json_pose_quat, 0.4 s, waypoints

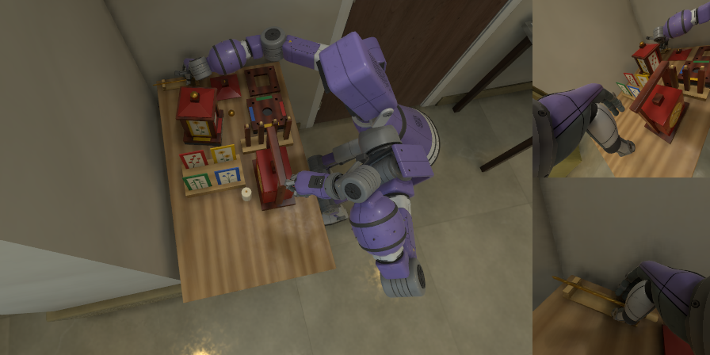R 671 -481 793, 31 0 -95, -2 -100 0, 24, tips 15 27 124, 24 66 125, 6 66 125, -10 40 66. L 357 200 1100, 0 -1 -100, -87 49 -1, 60, tips 15 -9 124, 24 -84 126, 7 -84 125, -10 -40 66. Base. Camera 552 455 1997, -9 -33 -94, -98 21 3
{"right": {"position": [0.671, -0.481, 0.793], "rotation": [0.001, 0.988, -0.008, 0.156], "gripper": 0.024, "thumb": [0.015, 0.027, 0.124], "index": [0.024, 0.066, 0.125], "middle": [0.006, 0.066, 0.125], "ring": [-0.010, 0.040, 0.066]}, "left": {"position": [0.357, 0.200, 1.100], "rotation": [0.003, 0.506, -0.863, 0.005], "gripper": 0.060, "thumb": [0.015, -0.009, 0.124], "index": [0.024, -0.084, 0.126], "middle": [0.007, -0.084, 0.125], "ring": [-0.010, -0.040, 0.066]}, "base": [0.000, 0.000, 0.000]}

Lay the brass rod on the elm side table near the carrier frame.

{"right": {"position": [0.672, -0.481, 0.791], "gripper": 0.016, "thumb": [0.015, 0.032, 0.124], "index": [0.024, 0.062, 0.125], "middle": [0.006, 0.062, 0.125]}, "left": {"rotation": [0.003, 0.506, -0.863, 0.006], "ring": [-0.010, -0.040, 0.065]}}
